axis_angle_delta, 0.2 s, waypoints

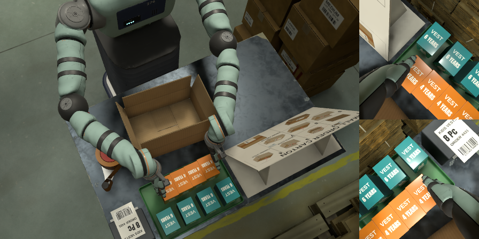R 681 -152 925, 10 82 -57, 14 -58 -80, 27, tips 47 87 62, 23 122 78, 4 130 84. L 683 -63 925, 10 -82 -57, -13 -58 81, 27, tips 47 -87 62, 22 -124 78, 3 -131 83. Base. Camera 912 -281 2092, -32 19 -93, 46 89 2

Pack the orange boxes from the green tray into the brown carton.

right position: -0.4 0.3 3.6; rotation: 0.99 -0.02 0.14 0.9; gripper: 1.2; thumb: 0.1 0.0 0.0; index: 0.0 -0.7 0.8; middle: 0.0 -0.6 0.6
left position: -0.4 -0.3 3.7; rotation: -0.88 -0.11 -0.46 1.2; gripper: 1.1; thumb: 0.0 0.0 0.0; index: 0.0 0.9 0.9; middle: 0.1 0.8 0.9
base: -0.1 0.0 0.0
